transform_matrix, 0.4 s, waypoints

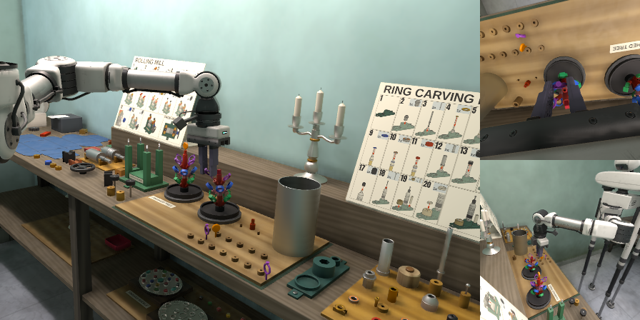R 750 -71 148, 0 -8 -100, 5 100 -8, 23. Camera -34 -705 461, 80 54 -27, 58 -81 7
matrix: -0.999 0.051 -0.004 0.750 0.051 0.996 -0.075 -0.071 0.000 -0.075 -0.997 0.148; gripper: 0.023

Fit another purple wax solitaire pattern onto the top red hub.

matrix: -0.998 0.059 0.000 0.756 0.059 0.996 -0.069 -0.068 -0.004 -0.069 -0.998 0.144; gripper: 0.022
